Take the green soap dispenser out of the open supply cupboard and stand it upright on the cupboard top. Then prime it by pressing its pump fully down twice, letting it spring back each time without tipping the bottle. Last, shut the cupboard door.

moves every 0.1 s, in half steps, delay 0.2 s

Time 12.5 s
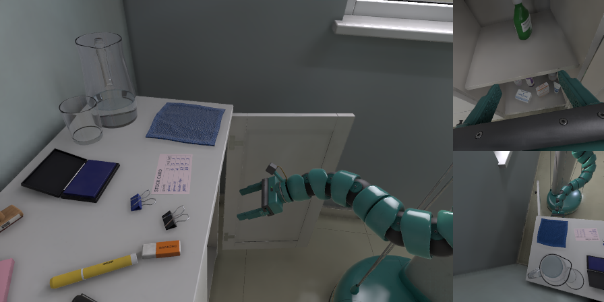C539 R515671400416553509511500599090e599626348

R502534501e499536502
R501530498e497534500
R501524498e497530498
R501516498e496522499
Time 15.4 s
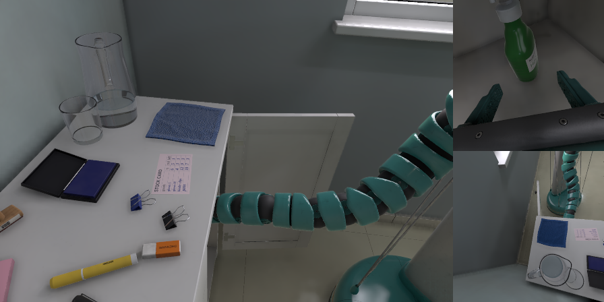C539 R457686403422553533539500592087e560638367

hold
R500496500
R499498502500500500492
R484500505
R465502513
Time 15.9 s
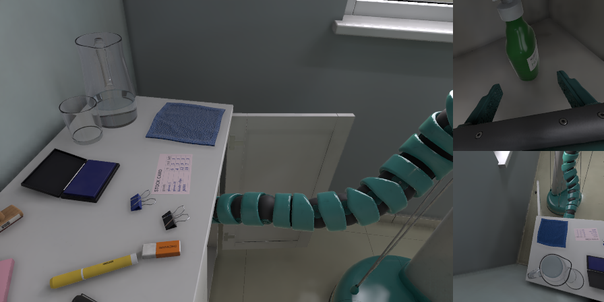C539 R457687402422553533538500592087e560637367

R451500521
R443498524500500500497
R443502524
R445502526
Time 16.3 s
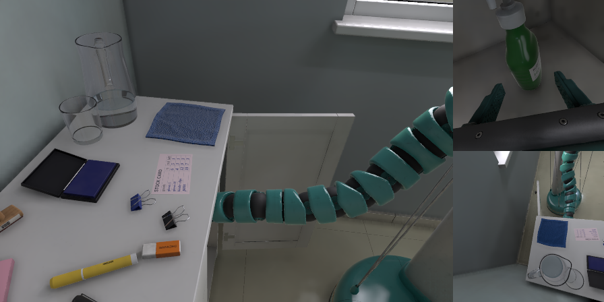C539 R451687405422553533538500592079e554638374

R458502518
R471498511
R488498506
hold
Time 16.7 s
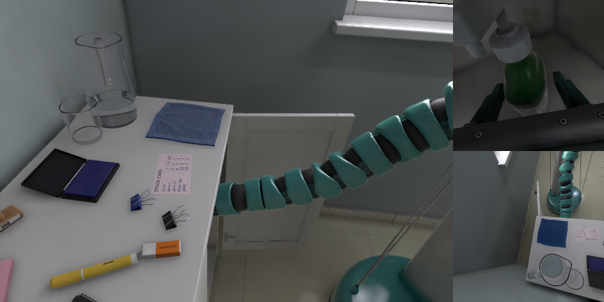C539 R439688410422553533538499592076e542634383

hold
R501496498499500502492
hold
R501496498
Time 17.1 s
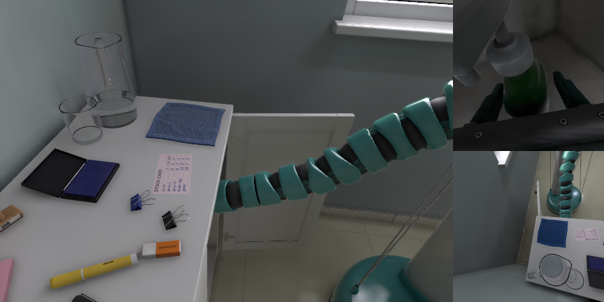C539 R437688410422553533538500592076e539633384

hold
R503496500500500500492
R503496500500500500492
R502496501500500500492
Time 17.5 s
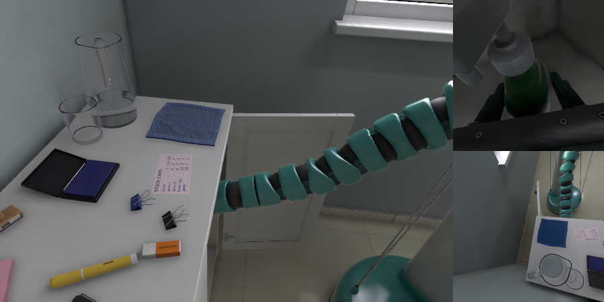C539 R437688410422553532538500592068e539633384

R500496500500500500492
R501496498502500501492
R503496500502500501492
hold
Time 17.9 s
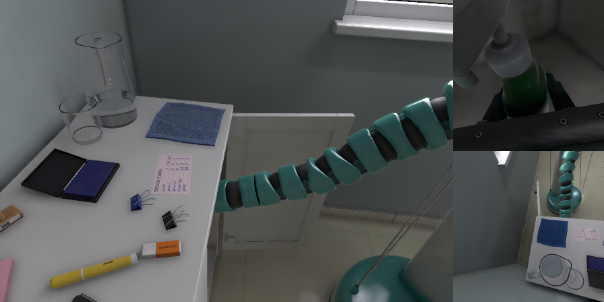C539 R437688410422553532539500592052e539633385

hold
hold
hold
hold
hold
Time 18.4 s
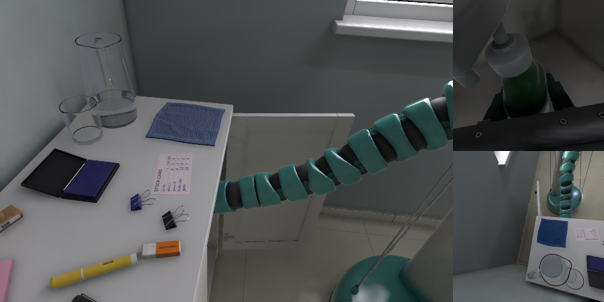C539 R437688410422553533539500592051e539633384

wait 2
R514476495
R526460490
R543460483
R561478474
R568486471500500500500
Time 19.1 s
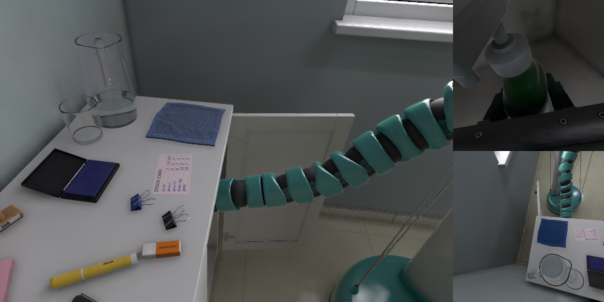C539 R440683409422553533538500592051e543633383

R573488471
R576490470e564520418
R583490468e568524416
R592486460
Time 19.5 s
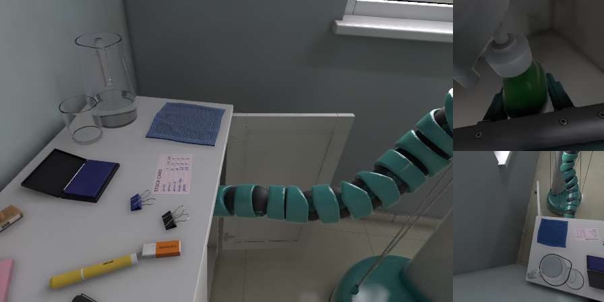C539 R454680403422553532538500592051e556634369

R602488460
R600488456
R600488456
R600490456
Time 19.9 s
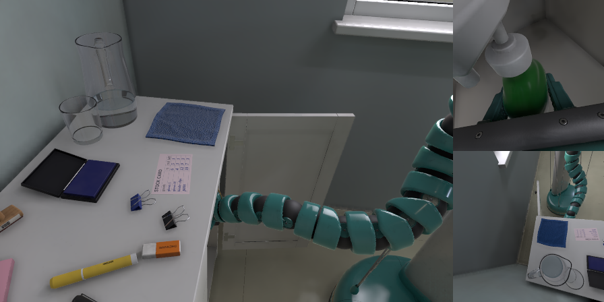C539 R471679397421553532538501593051e571636352

R599490457
R600492456e600506459
R597490459e604508469
R595488459e603506478
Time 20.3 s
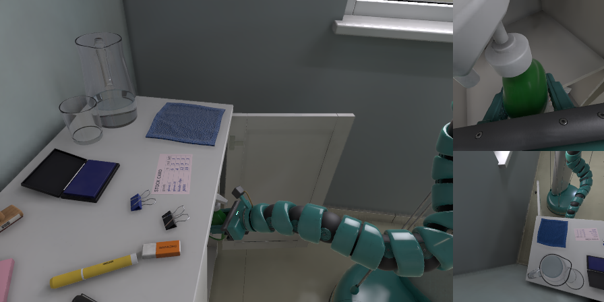C539 R494676387421553532538500593051e589635339

R580488466e591502487
R562492472e572502495
R538494484e544500499
R517496491e518500499
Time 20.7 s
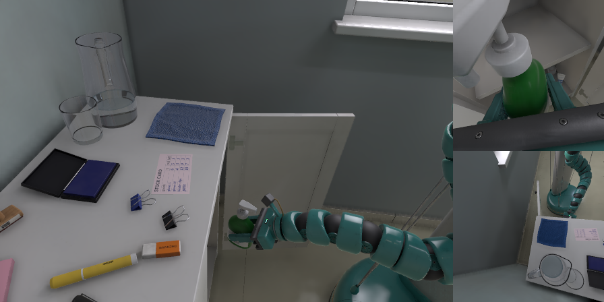C539 R512674380422553532538500593051e611637335

Re503502500
hold
hold
hold
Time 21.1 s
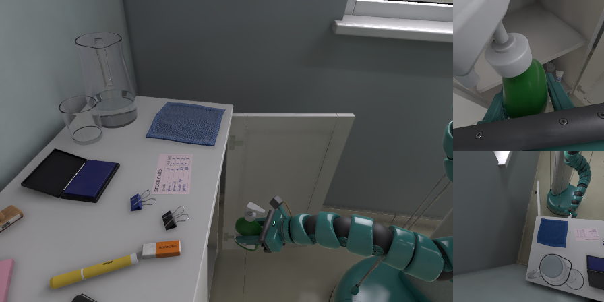C539 R515674378422553532538500592051e617637334

R501496498
R500496497
R500498497
hold
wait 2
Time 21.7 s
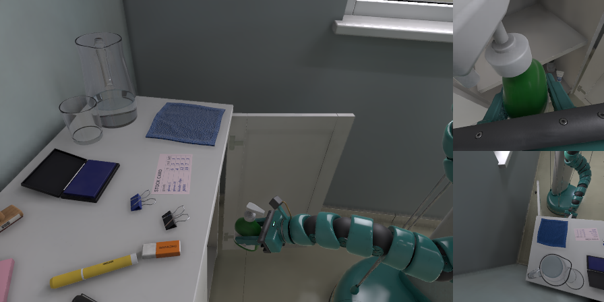C539 R515674378422553532538500592051e616637334

R501494498
R501490498e500492500
R503482500e502486501
R503476500e502478501
R503468500e500470500
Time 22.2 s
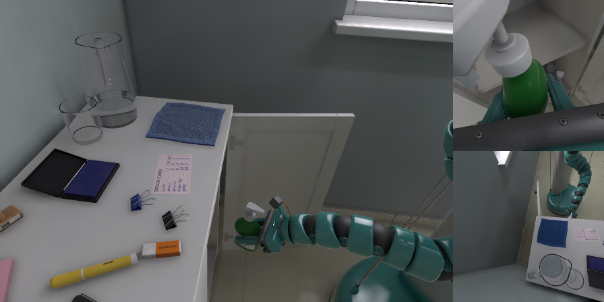C539 R515673378422553532538500592051e616636334

R500460500e499462502
R500454500e499458502
R501448498e500454500
R503442500e500450497
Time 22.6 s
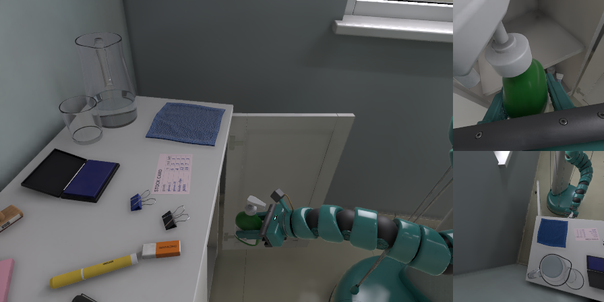C539 R515666378421553532538500592051e616630334

R503448500e498454499
R503454500e500456500
R502452501e500456500
R500454500e500458500
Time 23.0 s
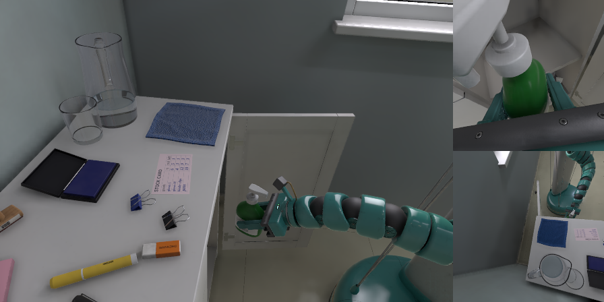C539 R515656378422553532538500592051e616620334

R501458498e500462500
R503460500e500462500
R503460500e500462500
R503460500e499462502
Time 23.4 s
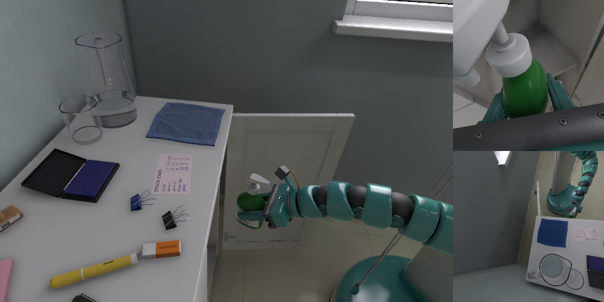C539 R515647378422553532538500592051e616611334

R503456500e499458502
R501450498e499454502
R501448498e500454500
R503452500e500456500
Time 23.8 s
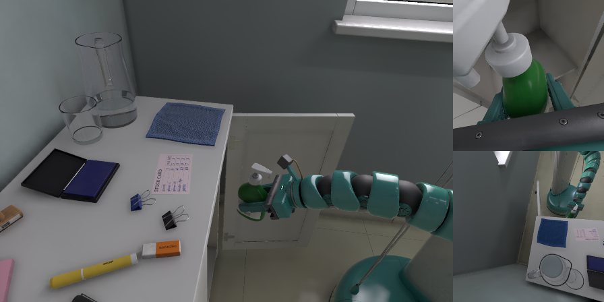C539 R515638378422553532538500592051e616603334

R502456501e500458500
R502458501e499460502
R501454498e500458500
R501456498e500458500
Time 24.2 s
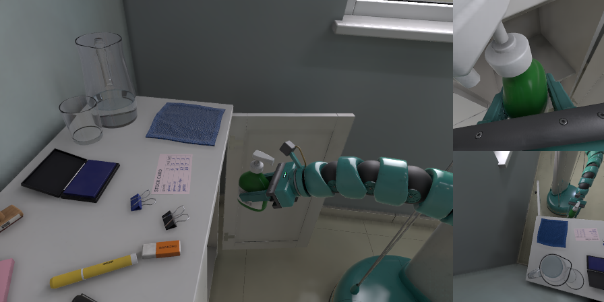C539 R515630378422553532538500592051e616593334

R503456500e500458500
R503456500e500458500
R503454500e500458500
R501456498e500460500
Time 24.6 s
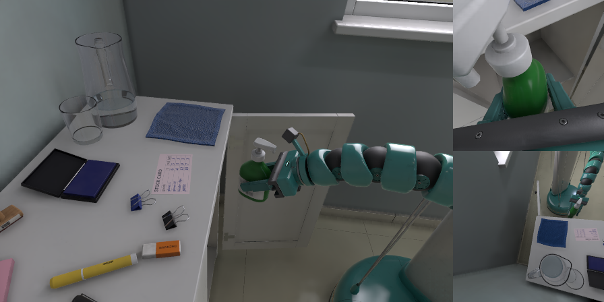C539 R515620378422553532538500592051e616585334

R501458498e500462500
R503460500e500462500
R503458500e500462500
R503460500e499462502
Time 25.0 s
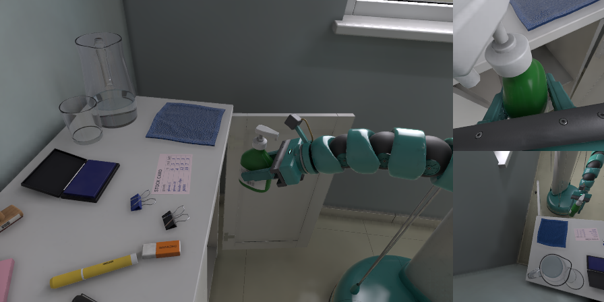C539 R515612378422553532538500592051e616576334

R503458500e499460502
R503452500e500456500
R501454498e500460500
R501460498e499462502
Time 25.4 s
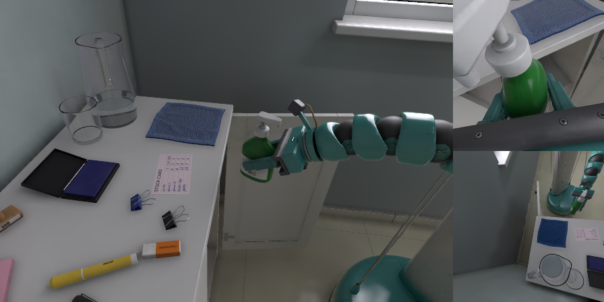C539 R515603378422553532538500592051e616568334

R503458500e500458500
R503454500e500456500
R503456500e499460502
R503464500e500464503
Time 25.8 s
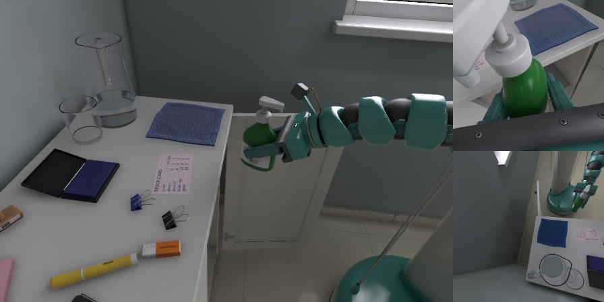C539 R515595378422553532538500592051e616559334

R503474500e500472503
R501482498e499482502
R501488498e500492500
hold
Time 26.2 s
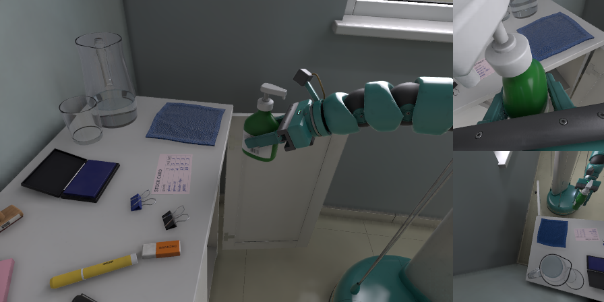C539 R515589378422553532538500592051e616552334

hold
hold
R498496499
R483496499500498500500
R459496501500494500500
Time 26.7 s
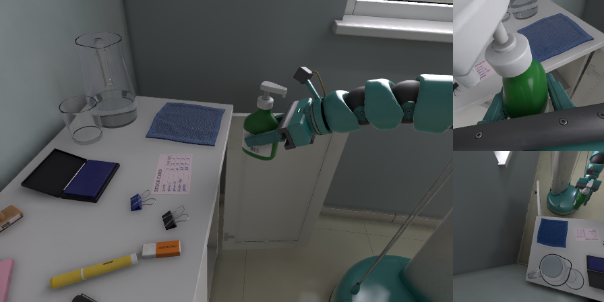C539 R515588378422553532538500592051e616551334

R432494503500490500500
R412496506500486500500
R401494507500484500500
R397496506500484500500
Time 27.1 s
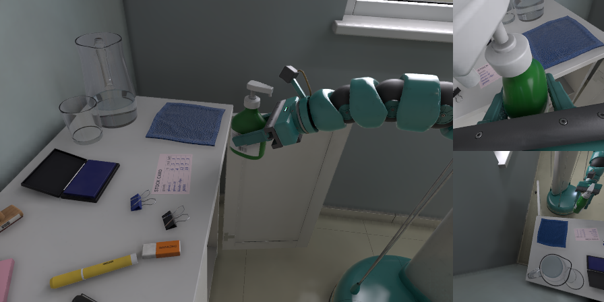C539 R506588378420553530535500594051e609555338

R397492506499484502500
R395494505497482500500
R395490508499482502500
R397496506500482500500
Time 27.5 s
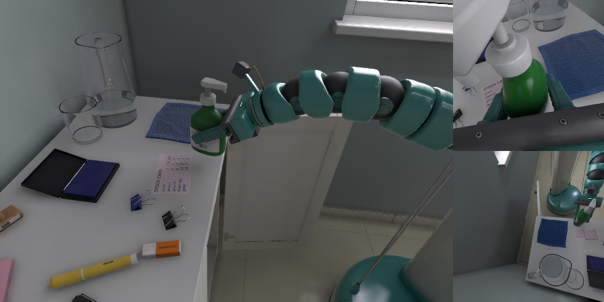C539 R484588379418553521524499597051e590560349

R398494505500484500500
R402492505500484500500
R419494503500486500500
R439500504498490499500
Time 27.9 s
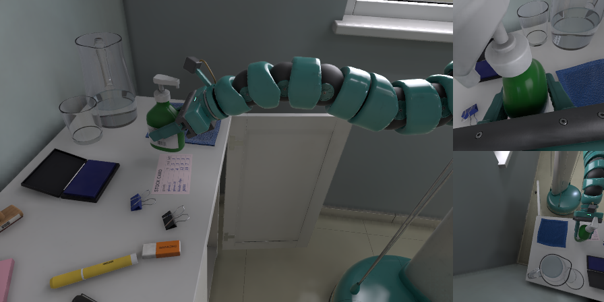C539 R461588381416553511513499599051e570559362

R459506501497492500500
R473518499
R486522499
R497526498500498500500
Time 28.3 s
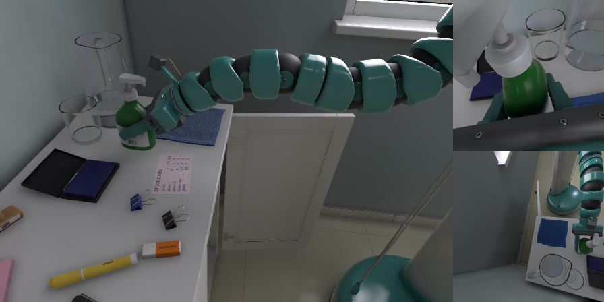C539 R446589381415553504505500600051e557555371

R504516498
R504504498
hold
hold
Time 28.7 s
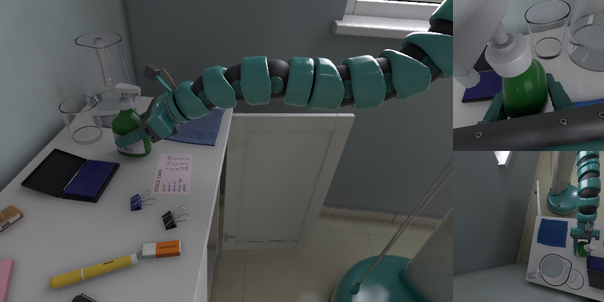C539 R444595382415553503504500600051e554556373

R501498498
R503502500
R503506500
R503506500
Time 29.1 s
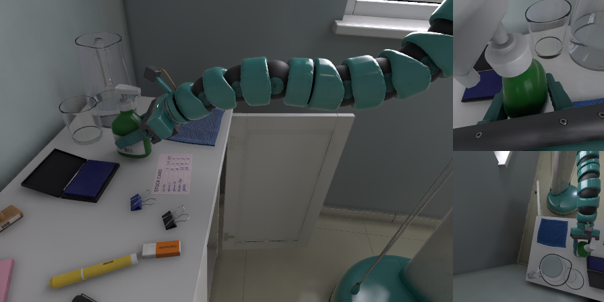C539 R444595381415553503504500600051e554556373

R503506500
R503508500
R503496500500500500500
hold
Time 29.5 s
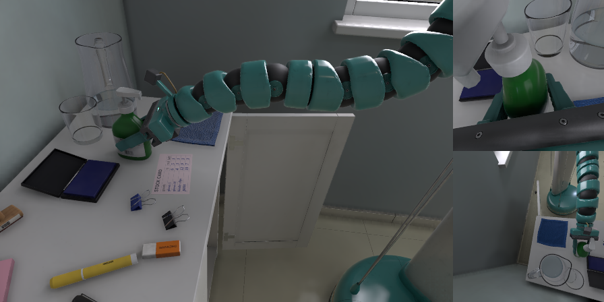C539 R444596382415553503504500600051e554556374

hold
hold
hold
hold
R503498500500500500528
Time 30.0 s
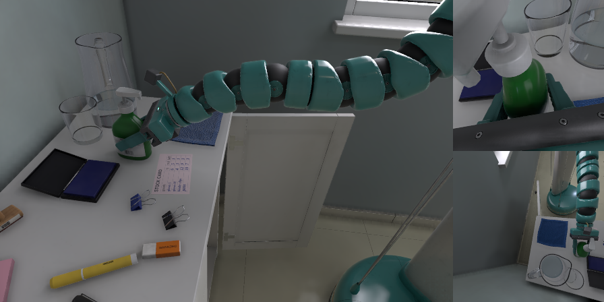C539 R444596382415553503504500600051e554556374

hold
hold
hold
R504496498
R521492499
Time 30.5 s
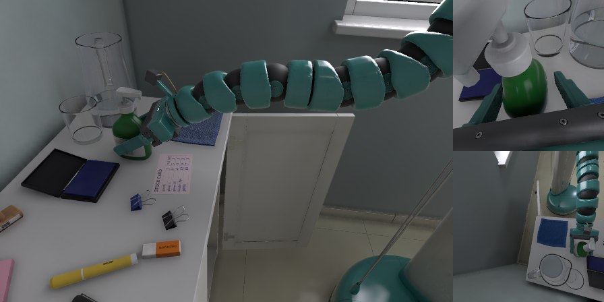C539 R444597382415553503504500600078e554556374

R544484496501500498500
R554464496499500492500
R548436497499500484500
R530414500500500474500
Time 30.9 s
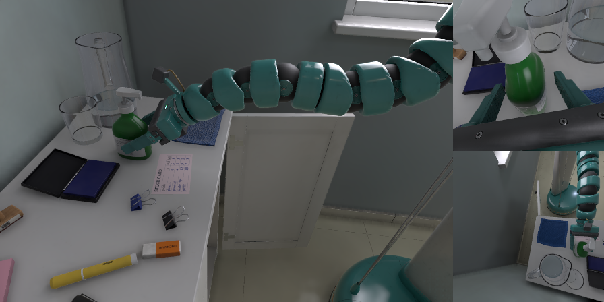C539 R450595381416554503503500600079e558558372

R516406499499500469460
R504400501498502466460
R503400500498502466460
R490418500498500466460
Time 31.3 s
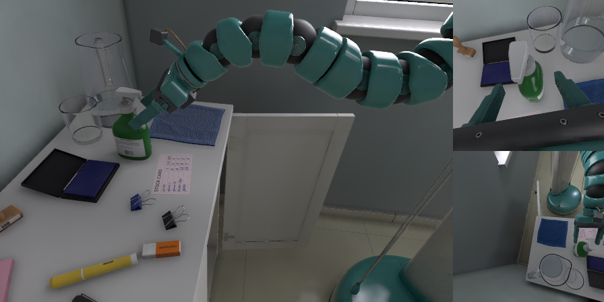C539 R455577381427568502503500600079e557550369

R472440501500500467460
R465470503501500473464
R468492503499500482500
R482500504497500490500
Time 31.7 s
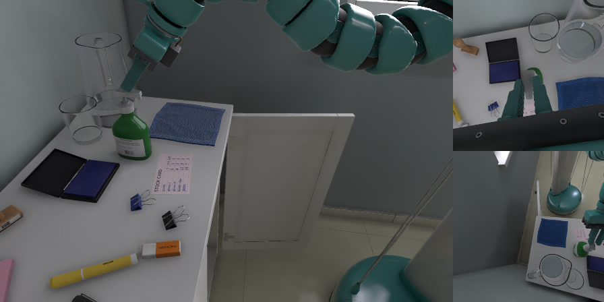C539 R451563381444583502504500600004e540531371

R496496502500500497500
hold
hold
hold
